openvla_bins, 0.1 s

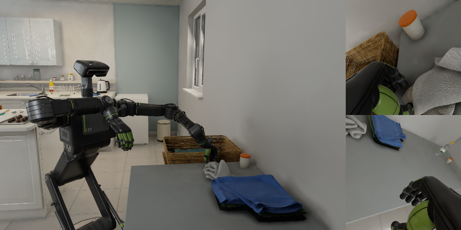R -230 147 1138, 0 98 19, 81 11 -57, 47, tips 15 16 124, 21 78 125, 4 78 125, -13 78 122, -27 80 109. L 218 274 1395, -1 98 20, -84 10 -53, 34, tips 15 -23 124, 21 -71 126, 4 -72 125, -12 -72 122, -28 -74 110. Base. Camera 1369, 1 -98 -20

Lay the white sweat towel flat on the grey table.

128 128 128 128 128 128 125 128 128 128 128 128 128 128 128 128 128 128 128 128 128 128 128 130 128 128 128 128 90 128 128 128 128 128 128 128 128 128 128 128 128 128 128 128 128 128 128
